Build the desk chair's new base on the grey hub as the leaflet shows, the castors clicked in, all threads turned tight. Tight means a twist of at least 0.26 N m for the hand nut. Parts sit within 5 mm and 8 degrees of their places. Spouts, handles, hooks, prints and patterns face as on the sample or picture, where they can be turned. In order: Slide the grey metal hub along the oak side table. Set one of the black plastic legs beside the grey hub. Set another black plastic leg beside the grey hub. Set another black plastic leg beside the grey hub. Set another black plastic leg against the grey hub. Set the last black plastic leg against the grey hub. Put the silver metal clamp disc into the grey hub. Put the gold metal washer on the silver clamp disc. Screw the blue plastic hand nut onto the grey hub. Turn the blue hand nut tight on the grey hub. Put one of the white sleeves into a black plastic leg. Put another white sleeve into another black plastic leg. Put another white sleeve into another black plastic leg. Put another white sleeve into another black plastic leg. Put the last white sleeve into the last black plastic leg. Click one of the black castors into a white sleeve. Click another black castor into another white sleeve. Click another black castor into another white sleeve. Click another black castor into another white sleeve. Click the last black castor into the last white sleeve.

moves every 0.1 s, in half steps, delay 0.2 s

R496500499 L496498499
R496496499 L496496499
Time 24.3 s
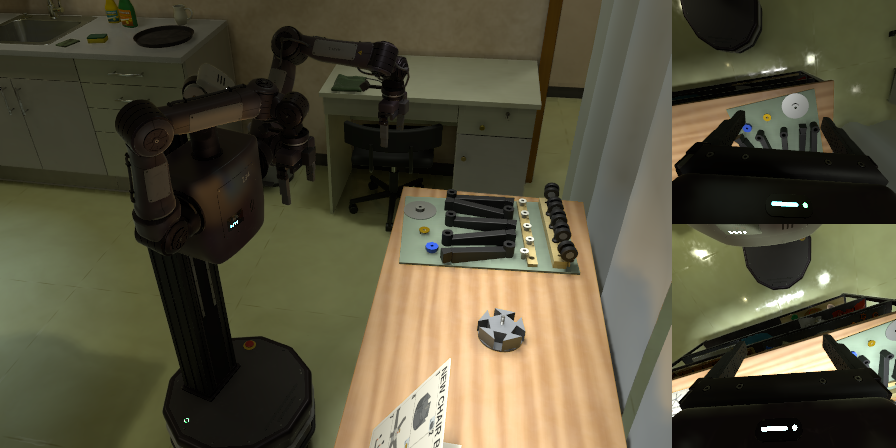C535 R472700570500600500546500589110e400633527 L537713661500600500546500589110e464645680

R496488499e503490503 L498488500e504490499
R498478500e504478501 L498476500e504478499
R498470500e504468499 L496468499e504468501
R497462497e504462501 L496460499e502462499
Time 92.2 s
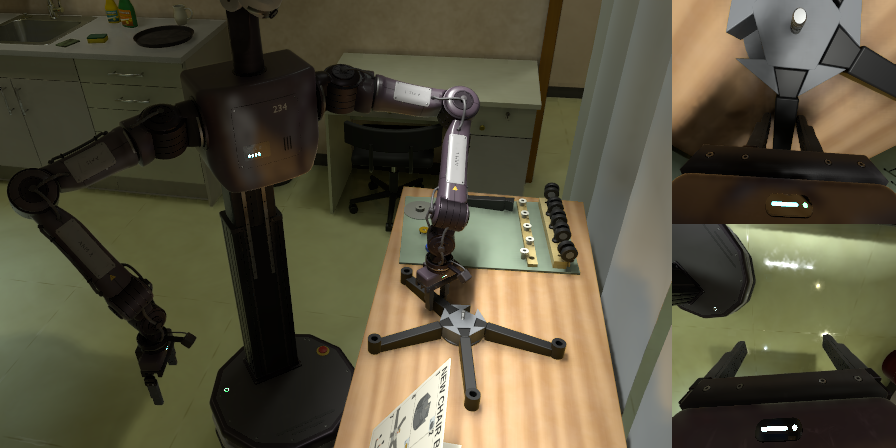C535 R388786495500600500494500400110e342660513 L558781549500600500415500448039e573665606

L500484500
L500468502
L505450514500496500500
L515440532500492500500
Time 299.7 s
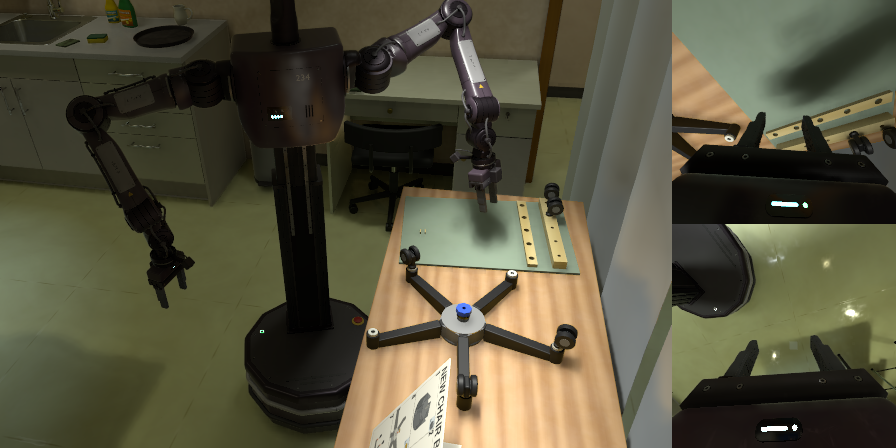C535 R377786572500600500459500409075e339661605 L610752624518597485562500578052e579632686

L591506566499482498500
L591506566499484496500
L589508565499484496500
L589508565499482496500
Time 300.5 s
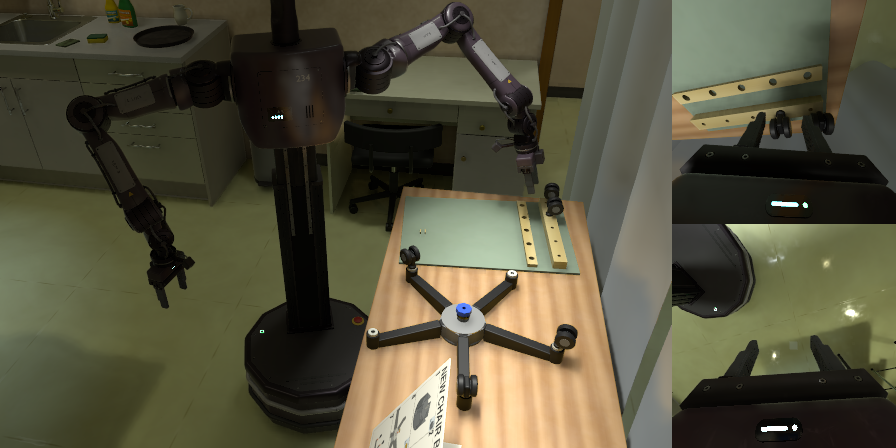C535 R377786571500600500459500409075e339661605 L651755652527596488540500592052e582637684

L554502540499488498500
L536500530
L520500519500496498500
L508498510
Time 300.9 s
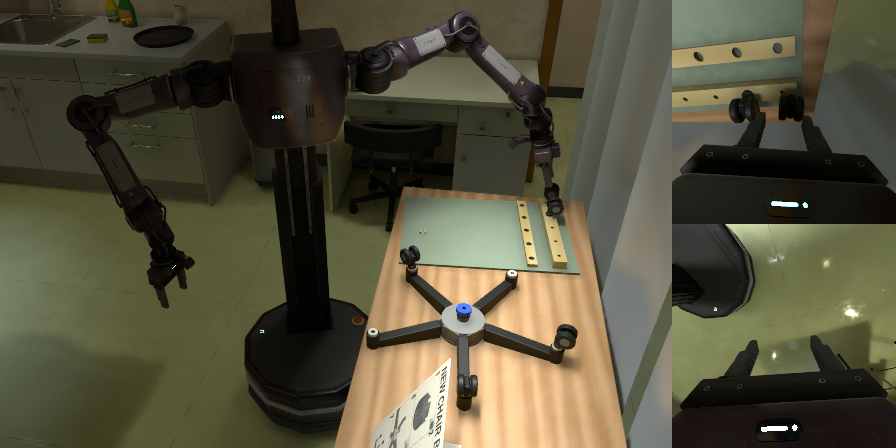C535 R377786571500600500459500409075e339661605 L664756661529595490533500595052e585641680

hold
hold
hold
hold
hold
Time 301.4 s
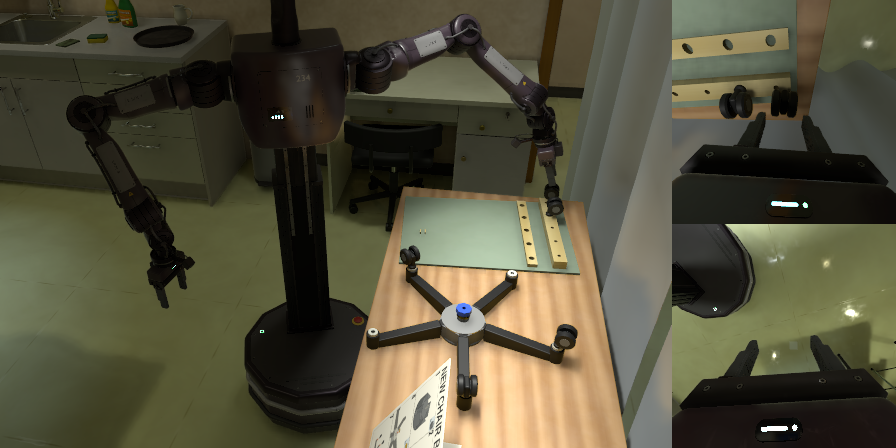C535 R377786571500600500459500409075e339661605 L665756662529595490531500595052e586642679

L495498503
hold
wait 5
L500510500
L503526497
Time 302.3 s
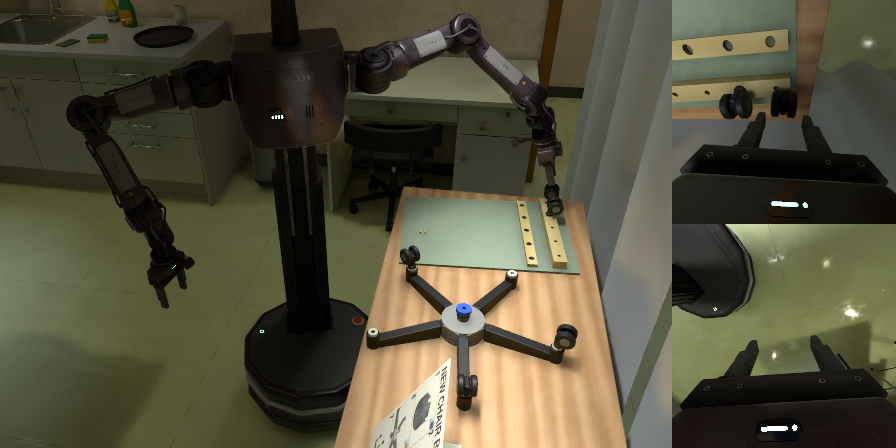C535 R377786571500600500459500409075e339661605 L665756662529595490531500595052e586642680

L507542496
L511552497
L511542497
L509526498
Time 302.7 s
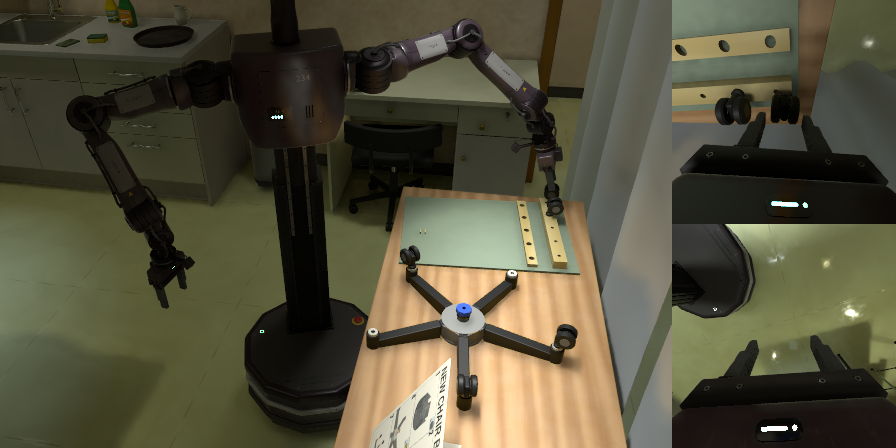C535 R377786571500600500459500409075e339661605 L666763661529595490532500595052e589648675

hold
L497500503
hold
L498498501500500500460
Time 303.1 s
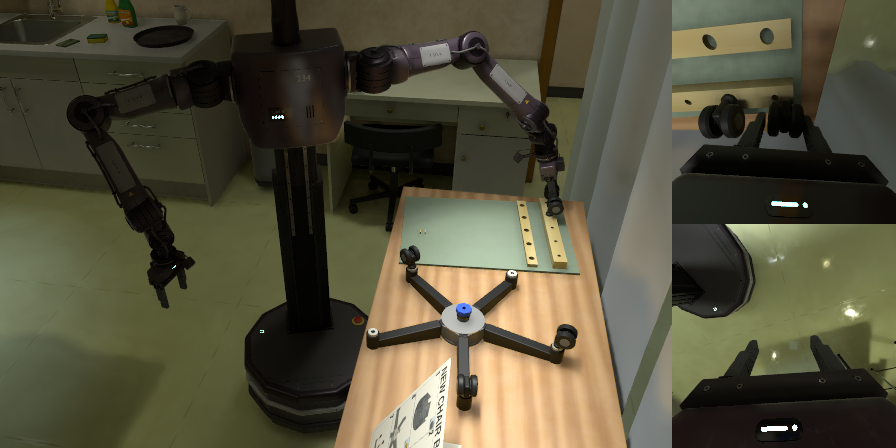C535 R377786571500600500459500409075e339661605 L668769660529595490531500595052e590651672

L500498500500500500460
L500500500500500500460
L498498501500500500460
L498498501500500500490
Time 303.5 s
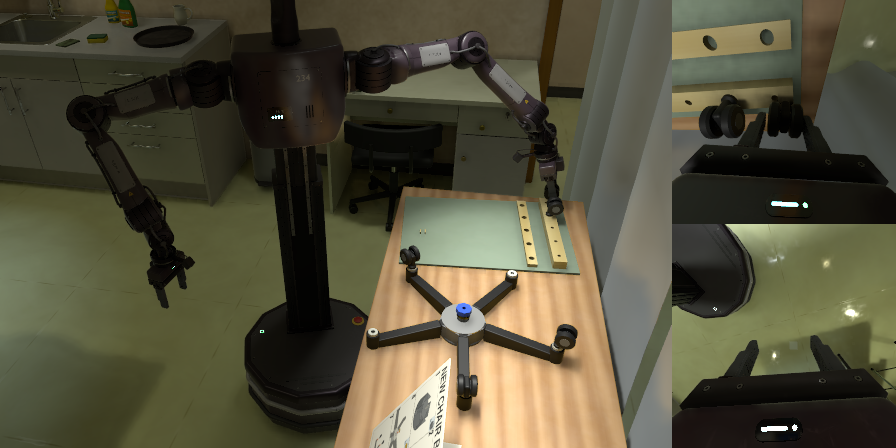C535 R377786571500600500459500409075e339661605 L668769660529595490531500595041e590651672

L500498502500500500490
L498498501500500500490
hold
hold
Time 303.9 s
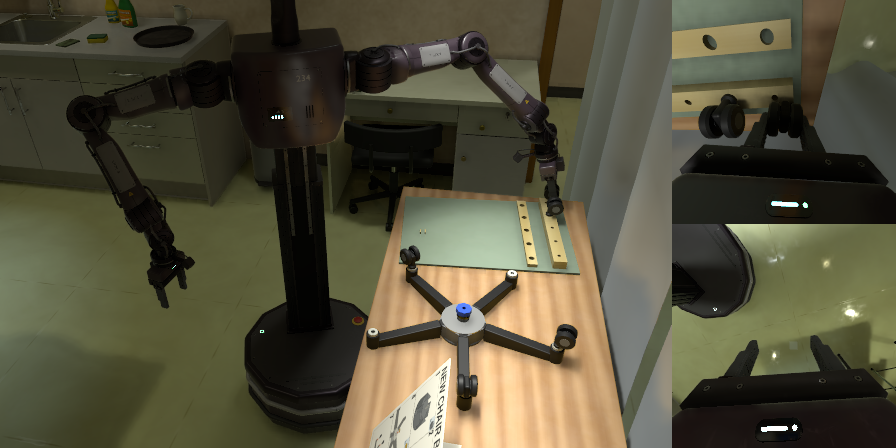C535 R377786571500600500459500409075e339661605 L668769660529595491531500595041e590651672

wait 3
L500484502
L498468501500502500500
L496450499500506500500
L493438494499514498500
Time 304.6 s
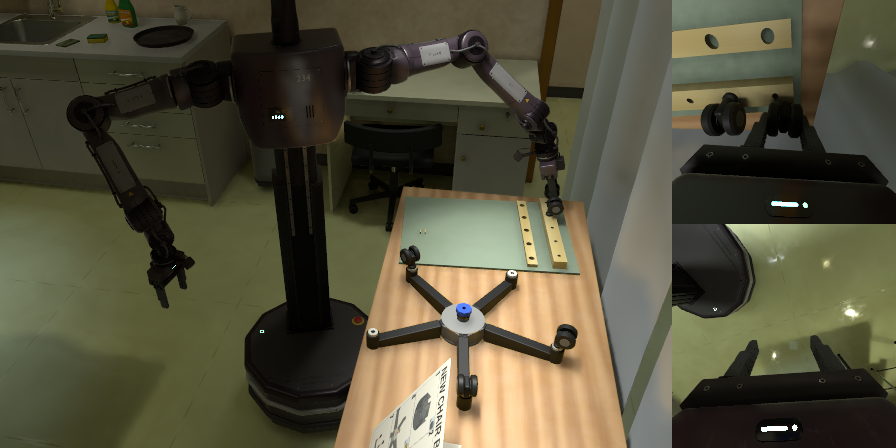C535 R377786571500600500459500409075e339661605 L668766660529595491532500595041e589649674

L488430483499524498500
L483428471500534500500
L477434459500538500500
L471444452500538500500
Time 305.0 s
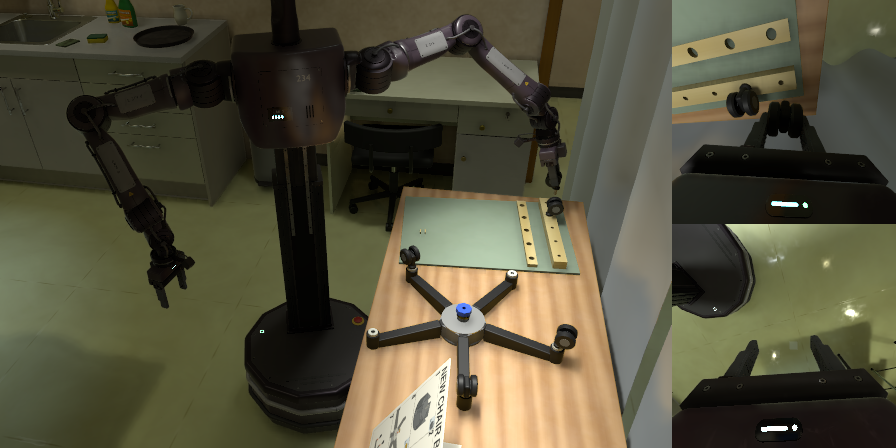C535 R377786572500600500459500409075e339661605 L666751657527595486548500588041e586639678

L465458444500538500500
L460470436500538502500
L459482434500536502500
L457490432498536500500
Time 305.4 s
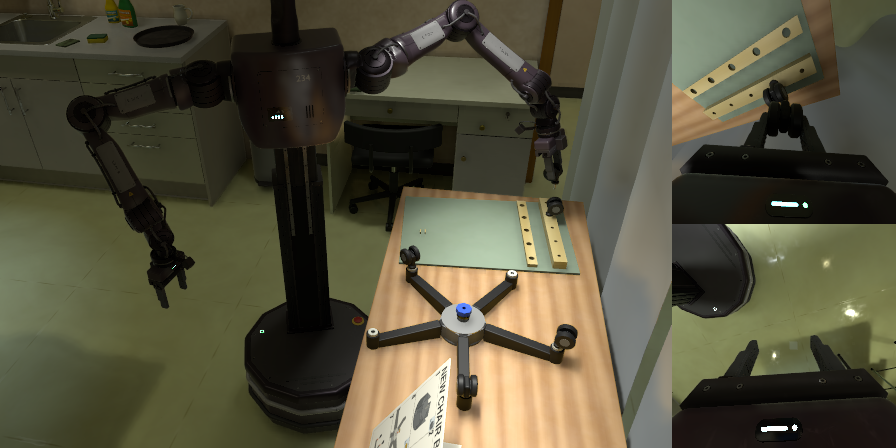C535 R377786571500600500459500409075e339661605 L658742644522595479571500570041e583631679

L457496432498538500500
L457496432500538500500
L457498432500538500500
L457500434500536500500
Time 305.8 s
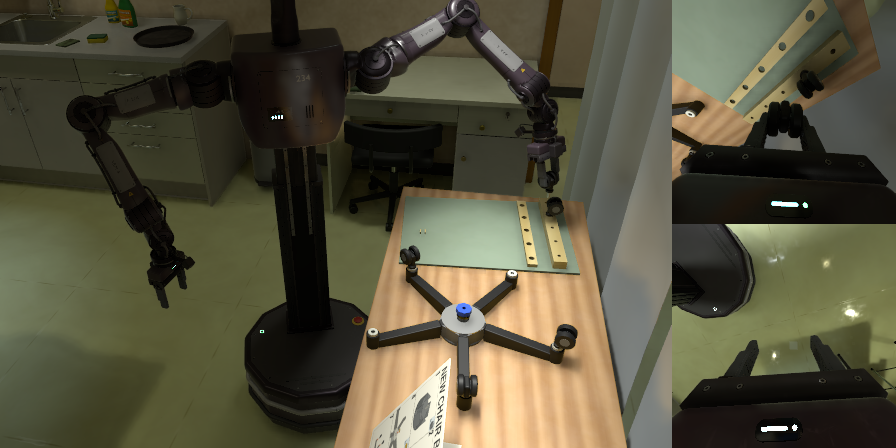C535 R377786571500600500459500409075e339661605 L649741629515595473588500547041e584629677

L457502434500536500500
L457504434500538500500
L455506433498538500500
L457508434498536500500
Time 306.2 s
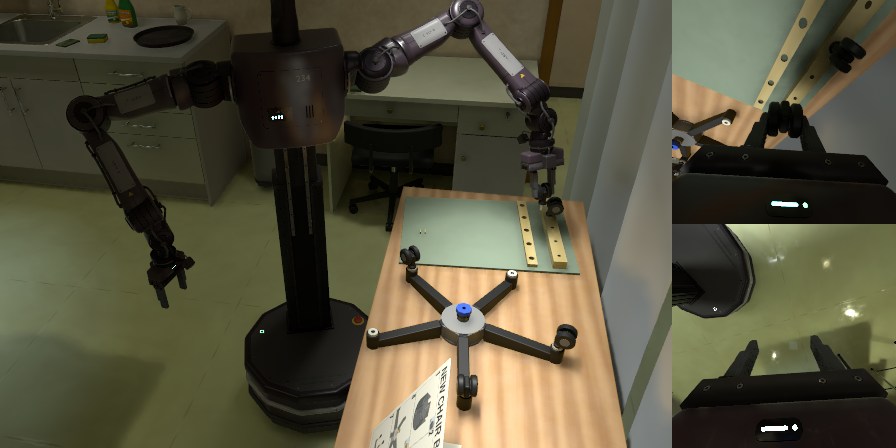C535 R377786571500600500459500409075e339661605 L640742614506595470598500520041e586629672

L459512434500536500500
L458516436500538500500
L458518436500538500500
L458520436500536500500
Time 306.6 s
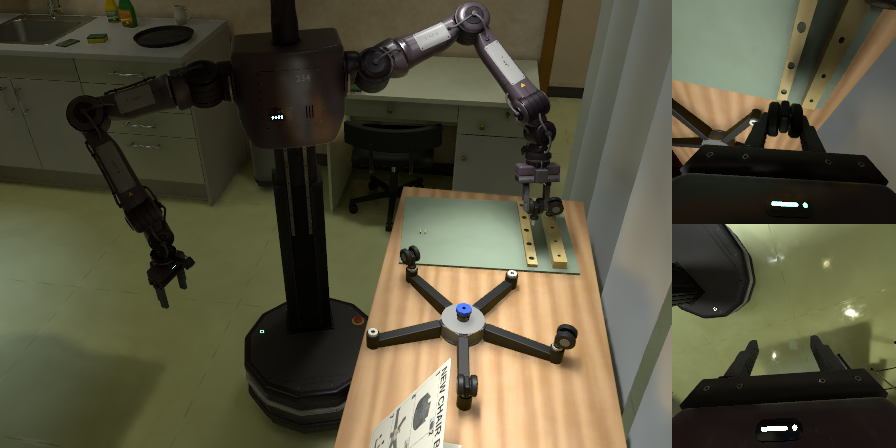C535 R377786571500600500459500409075e339661605 L631745599498595469600500492041e590632665

L460520438500536500500
L460520438500538500500
L458522438500538500500
L458520438500536498500
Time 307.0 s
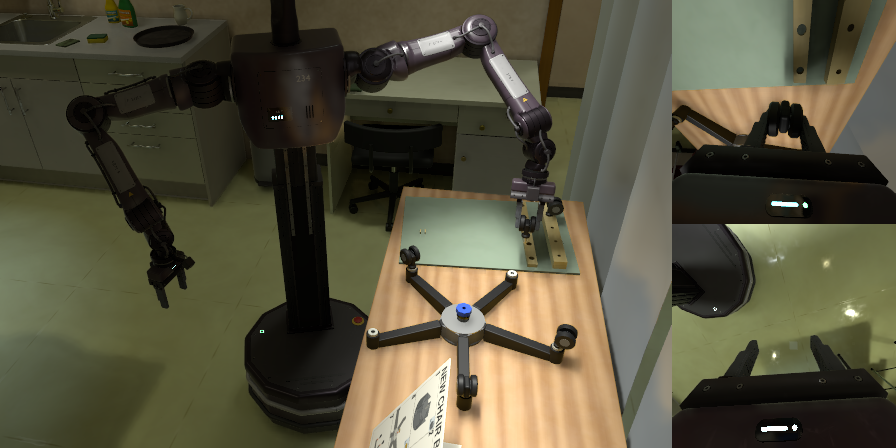C535 R377786571500600500459500409075e339660605 L622750585488595471593500464041e594639657

L459520440500536498500
L463518443500534500500
L468516453500528500500
L474512463498522500500
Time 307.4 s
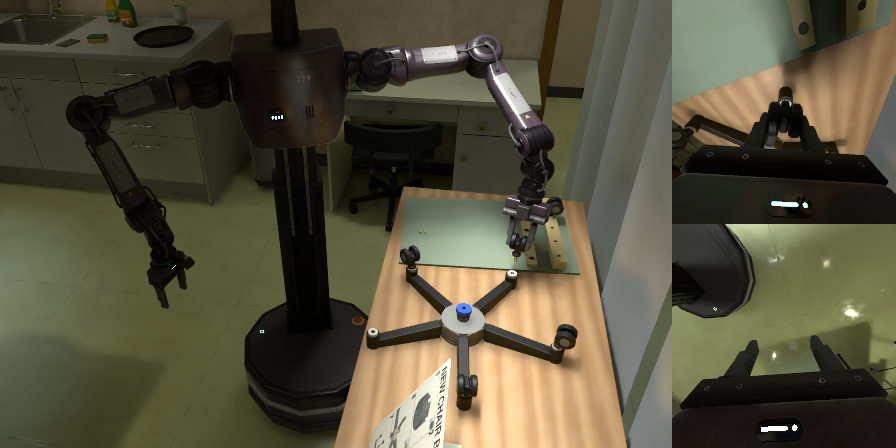C535 R377786571500600500459500409075e339660605 L613755571481595476580500440041e596651648

L483506477498516500500
L489502487500510500500
L495500495
hold
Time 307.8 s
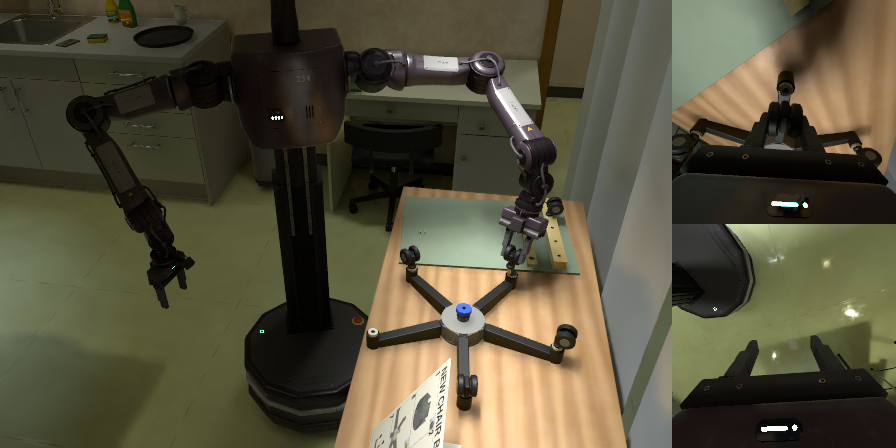C535 R377786571500600500459500409075e339660605 L609757565478595478571500430041e596657642

hold
hold
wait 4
L509496515
L520498526
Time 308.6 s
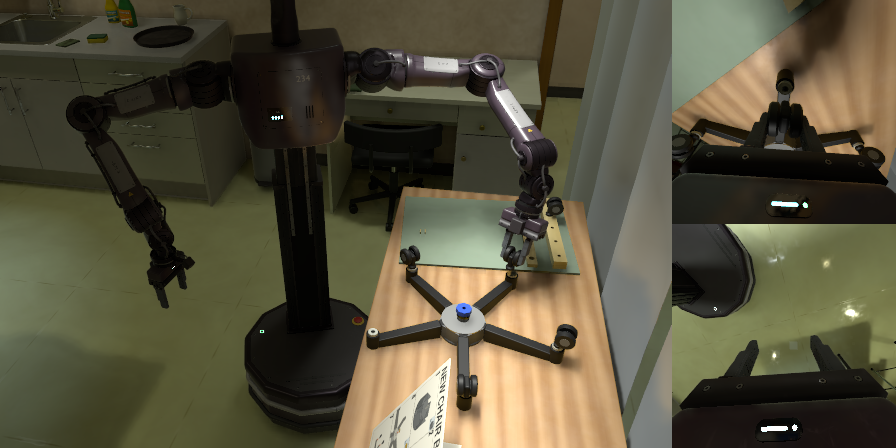C535 R377786571500600500459500409075e339660605 L609757565478595478571500430041e596658642

L517502523
L507504512
L501508504
L498514501
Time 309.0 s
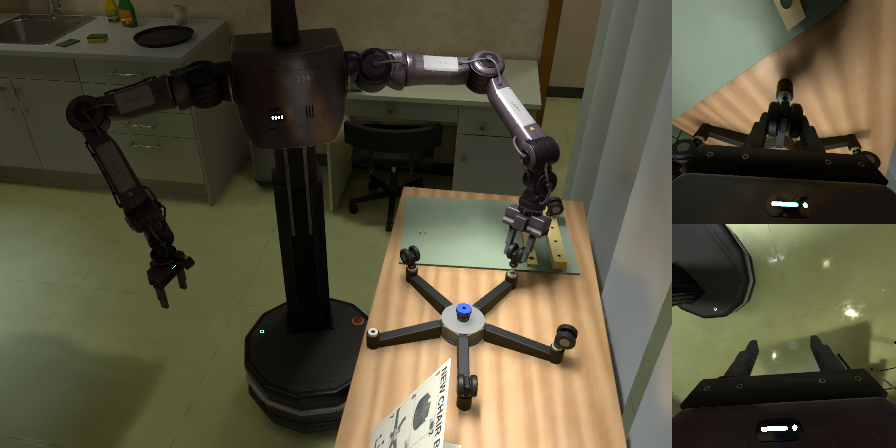C535 R377786572500600500459500409075e339660605 L612758569478595478571500430041e596656643

L498520501
L499522504
L499520504
L498516501
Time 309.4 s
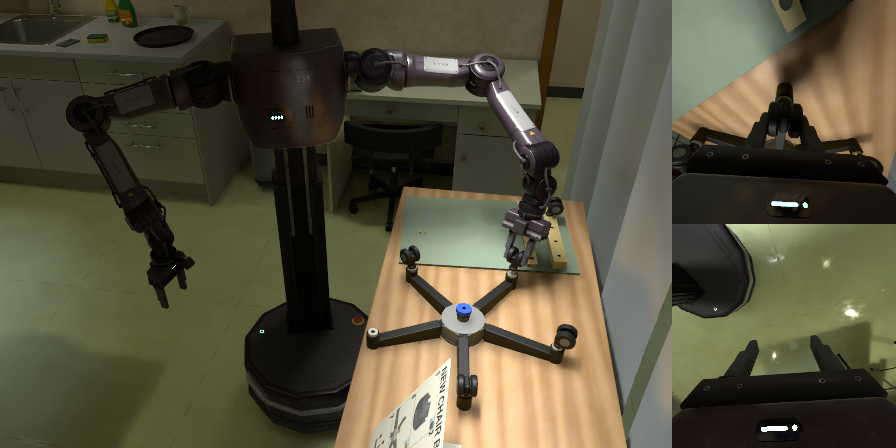C535 R377786571500600500459500409075e339660605 L612762569478595478571500430041e596659642

L498514501
L498512501
L498516501
L500520502
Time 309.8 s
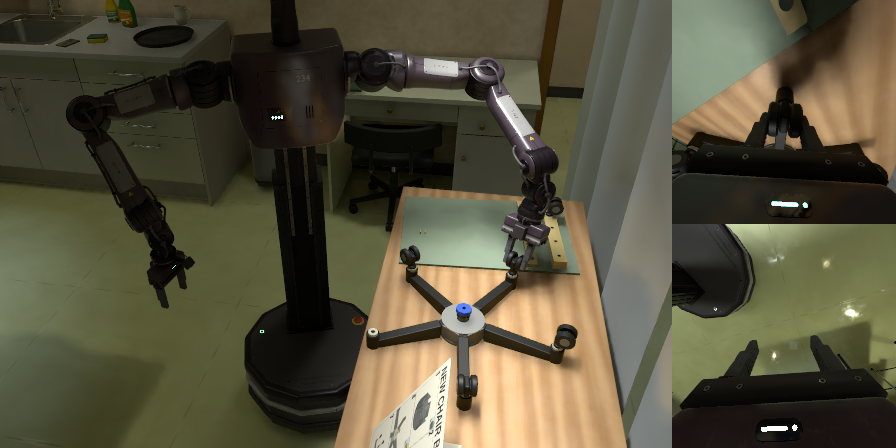C535 R377786572500600500459500409075e339660605 L612765569478595478571500430041e596660641

L500522502
hold
hold
L498510501
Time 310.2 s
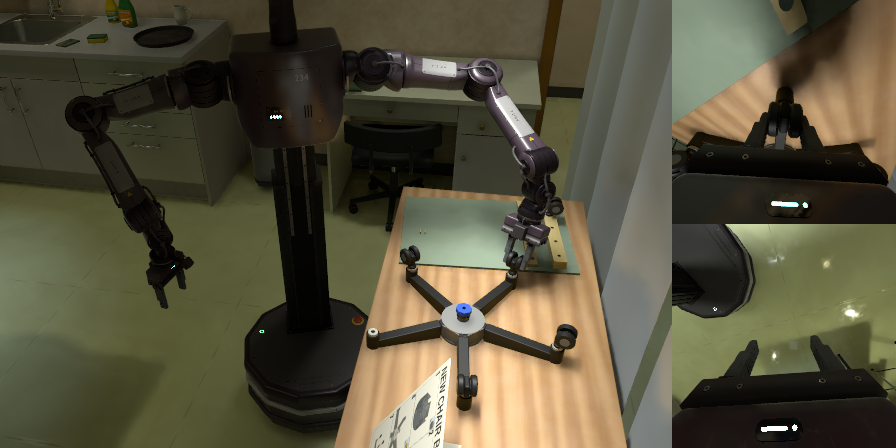C535 R376786572500600500459500409075e339661605 L612765569478595478571500430041e596661640

L498502501500500498511
L498498501
hold
L497498503
hold
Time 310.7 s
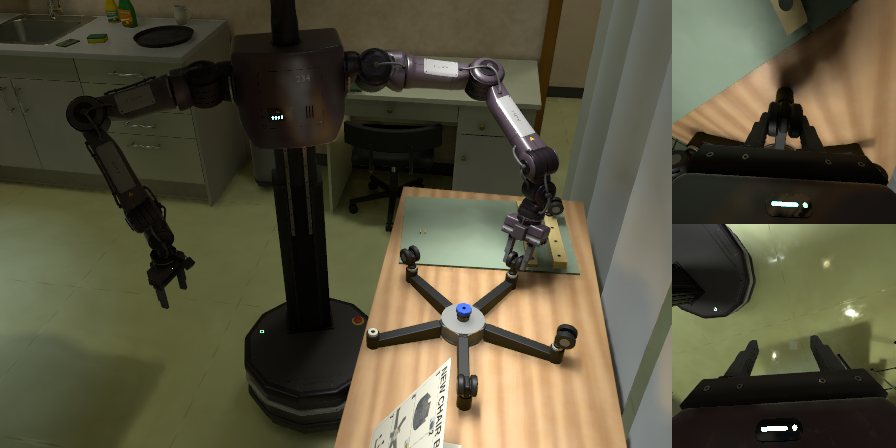C535 R377786571500600500459500409075e339661605 L612765569478595479571501430051e596660641

hold
hold
hold
hold
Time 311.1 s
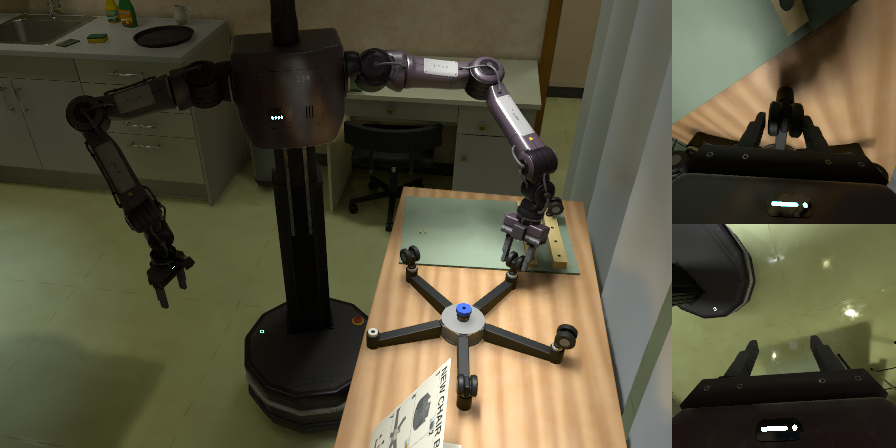C535 R377786571500600500459500409075e339660605 L612765569479595479571500430052e596660641

hold
L500482502
L500466502
L499454504500494500500
L502450507500486500500
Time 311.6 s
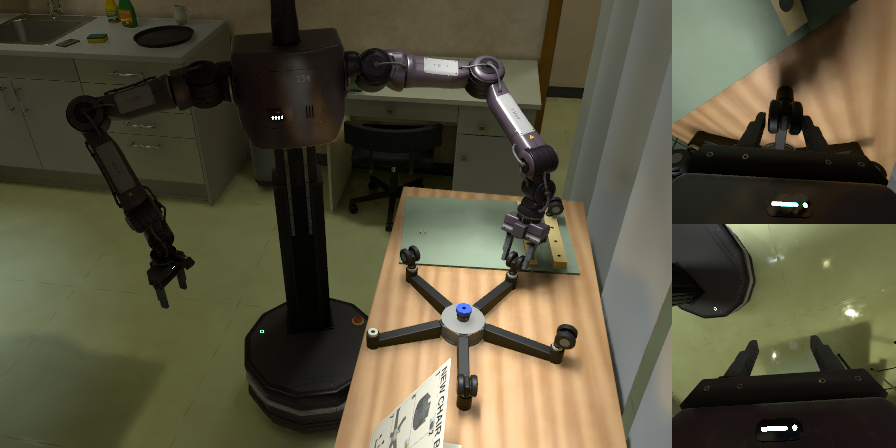C535 R377786571500600500459500409075e339660605 L612762569479595479571500430052e596658642

L510454517500476500500
L517466529500468498500
L523480541502464499500
L528488544502462500500
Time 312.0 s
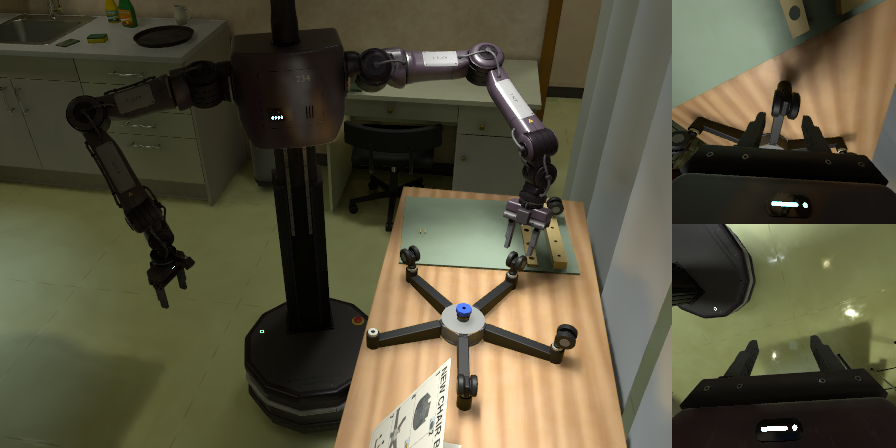C535 R377786571500600500459500409075e339660605 L615752572484596476582500443052e596649649

L530492545502462500500e495474530
L528494546502462499500
L528496544502462499500
L527500548502462499500
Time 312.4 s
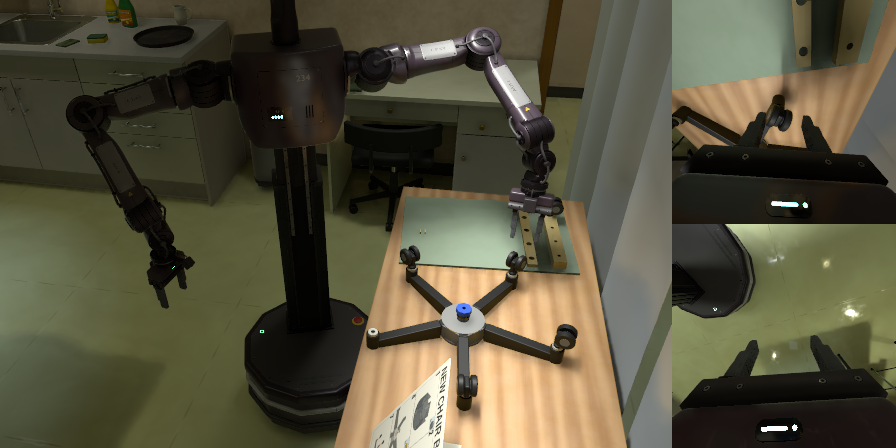C535 R377785571500600500459500409075e339660605 L622751581491596474595500469052e595642655

L528498546502462500500
L528498546502462500500
L528498546502462500500
L527500548502464499500
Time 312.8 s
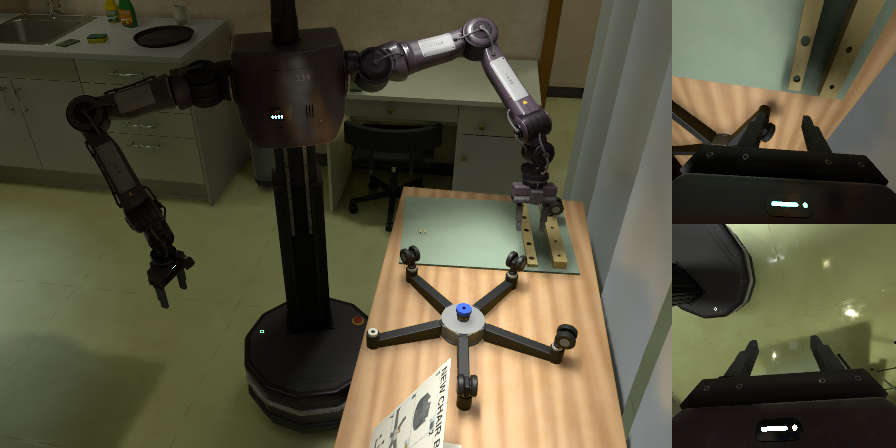C535 R377786571500600500459500409075e339660605 L628751591499597474600500498052e593638659

L527500548504464501500
L528500546502462500500
L528500546502462500500
L527502548502462500500
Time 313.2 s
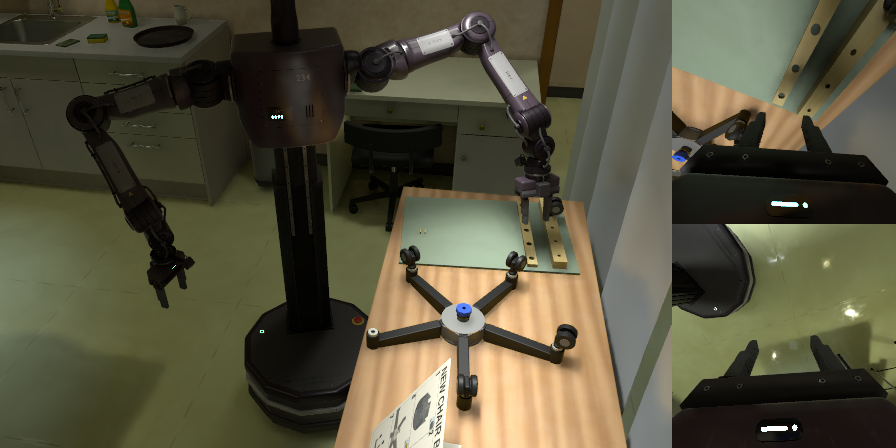C535 R377786571500600500459500409075e339660605 L635751601506597477596500527052e592635662

L527502548502462500500
L527502548502462500500
L527502548504464501500
L527504548503464503500
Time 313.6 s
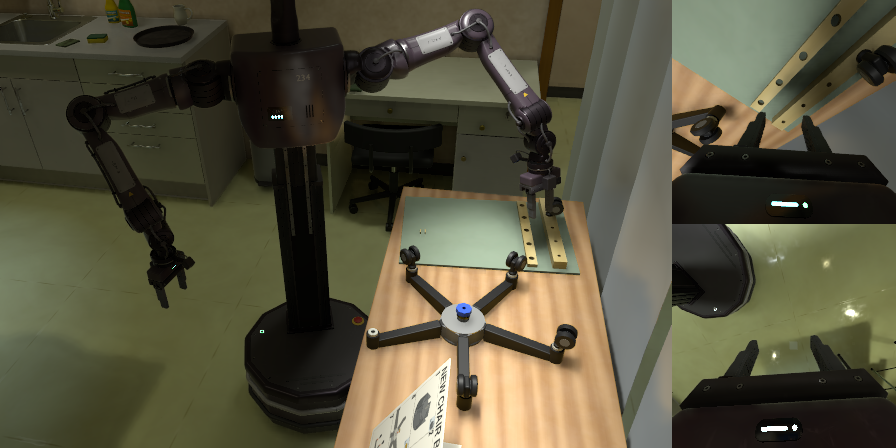C535 R377786571500600500459500409075e339660605 L641752611512598481584500554052e591634665

L525504548501462502500
L525504548501462502500
L527504548502462500500
L526504546502462500500
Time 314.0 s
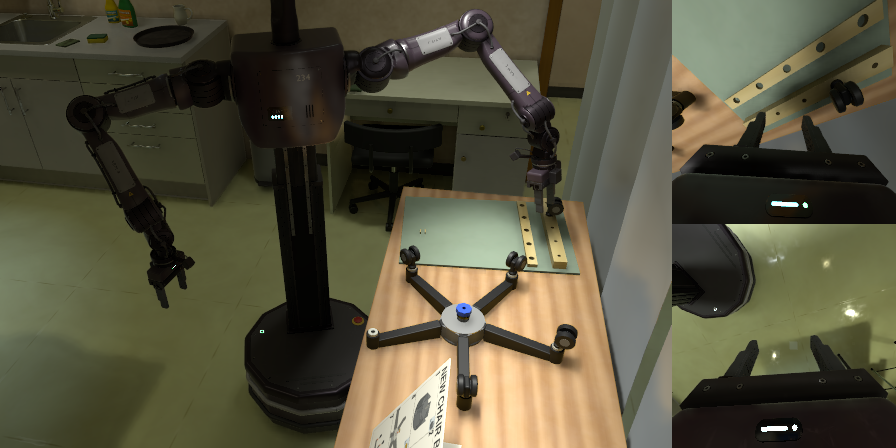C535 R377786571500600500459500409075e339660605 L648753622514598487566500575052e591635665

L525506548501462502500
L525506548501462502500
L523504547501464502500
L522504545500466502500
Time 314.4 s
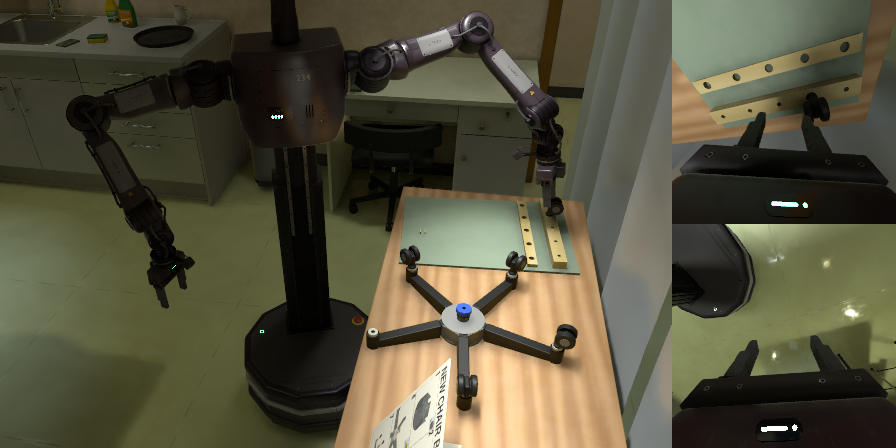C535 R377786571500600500459500409075e339660605 L654755632516599493541500591052e591637665

L519502538500470502500
L513502530500478500500
L509502521500484500500
L505500512500490500500
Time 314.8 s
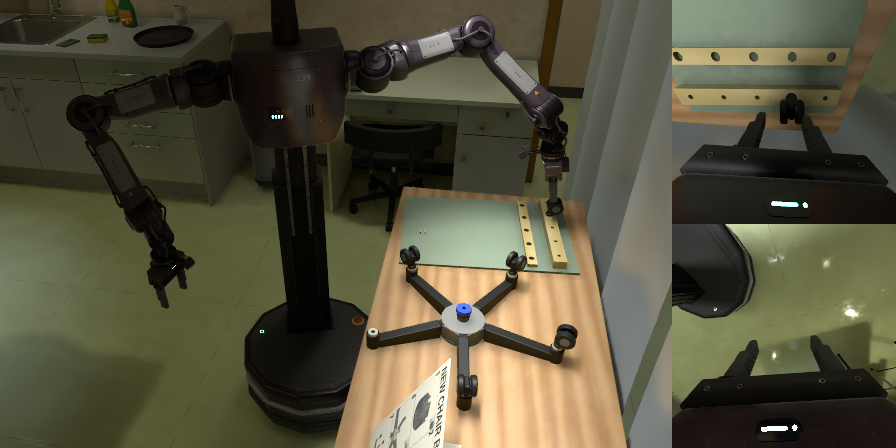C535 R377786571500600500459500409075e339660605 L658756640516599497520500598052e592639665

L500498506
hold
hold
hold
hold
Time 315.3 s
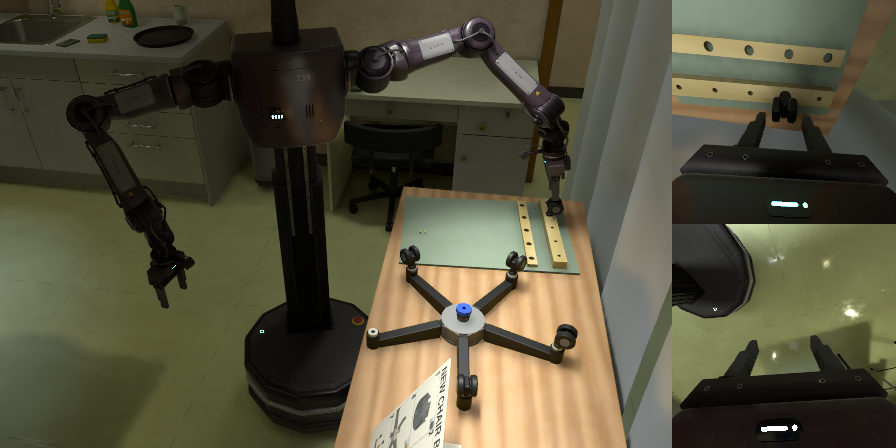C535 R377786571500600500459500409075e339660605 L659756641516599497515500599052e592640664

hold
L500512502
L501526502502498500500
L504542499
L506552500
L506542500
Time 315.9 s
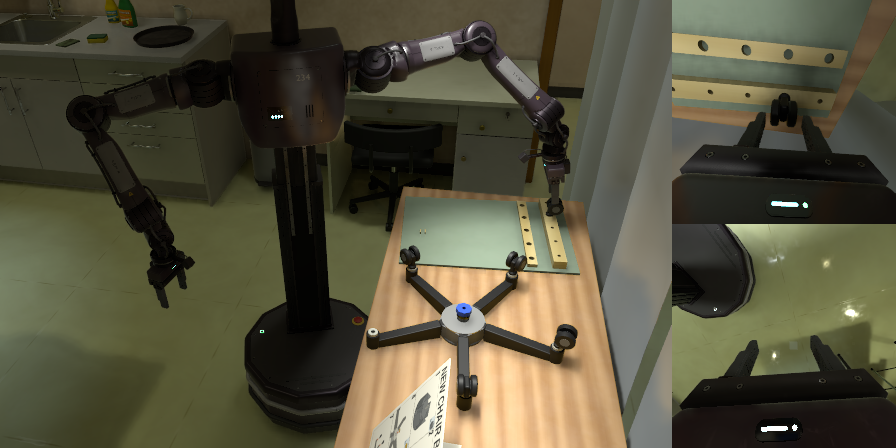C535 R377786572500600500459500409075e339660605 L660762641515599498514499599052e594643661

L501526502
L499510504
hold
L498498501
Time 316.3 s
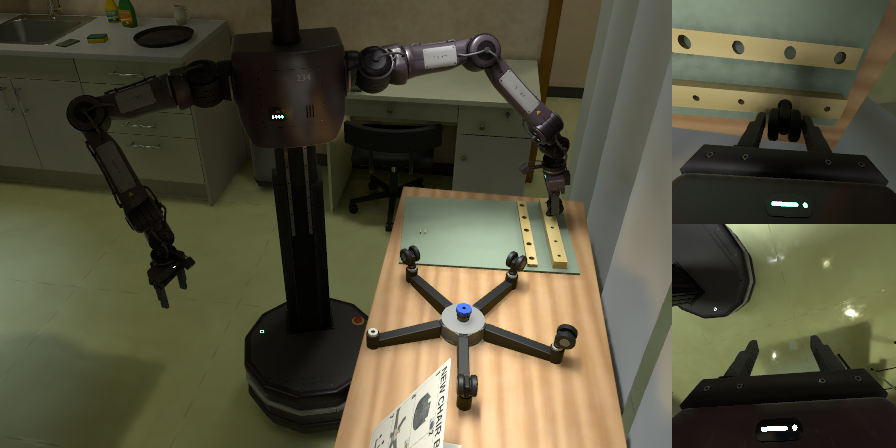C535 R377786571500600500459500409075e339660605 L661769641515599498515499599052e595648657

L498498500500502500460
L498498500500502500460
L498498501500500500460
hold
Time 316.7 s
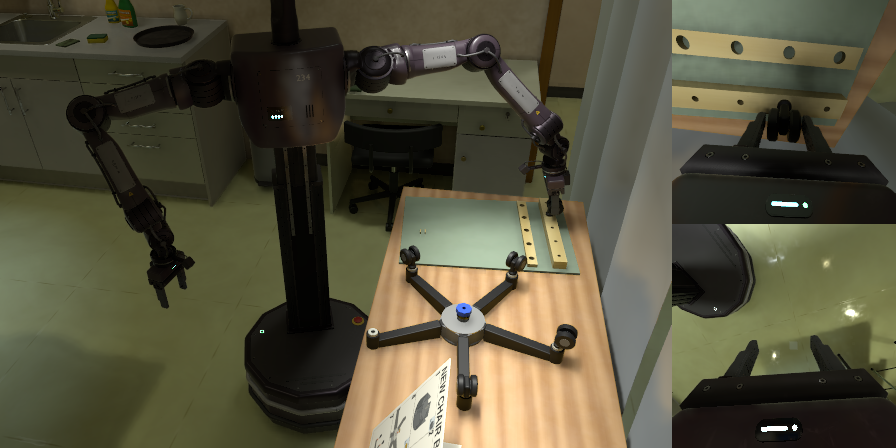C535 R377786571500600500459500409075e339660605 L661769641515599498515499599052e595648656

hold
L498498501500500500460
hold
hold
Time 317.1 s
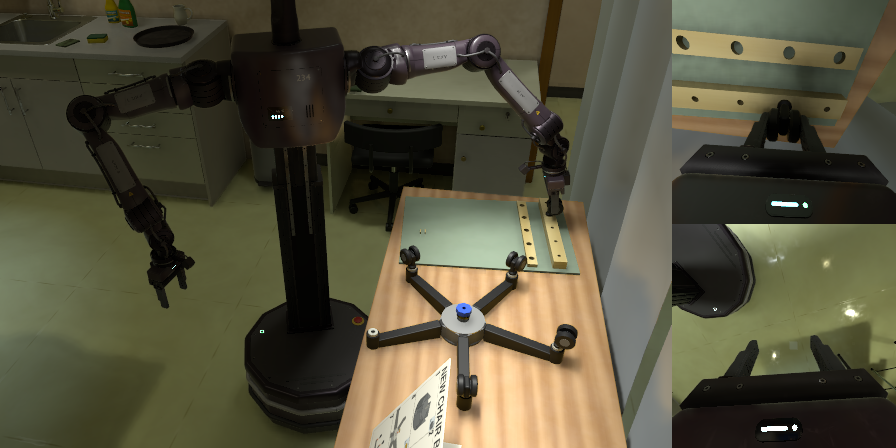C535 R377786571500600500459500409075e339660605 L661769641515599499515499599041e595648656

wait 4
L498484501
L498468501
L491454496498506500500
L479450486498512500500
L455462466500522502500
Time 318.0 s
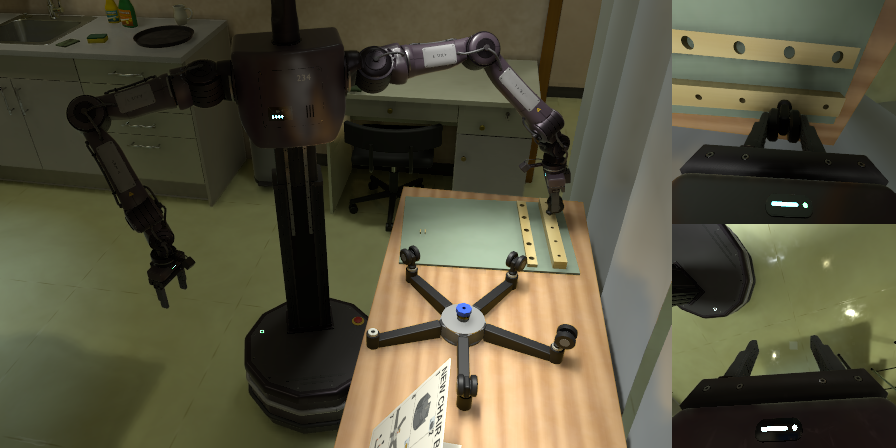C535 R377786571500600500459500409075e339660605 L661764641515599498516499599041e594644660

L438476450500532500500
L430486441500536500500e488480524
L428490443500536500500
L430492443500538500500
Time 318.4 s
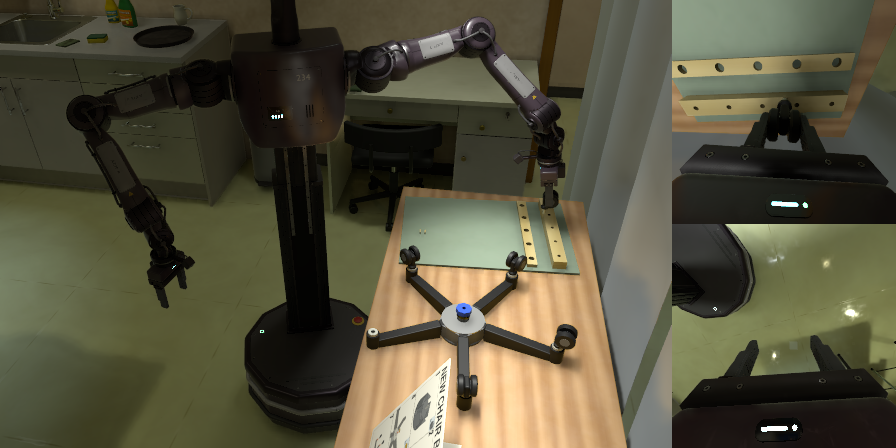C535 R377786572500600500459500409075e339660605 L651757632515599495534499594041e591638666

L429492445500538500500
L428492443500536500500
L428492441500536500500
L428494443500536502500
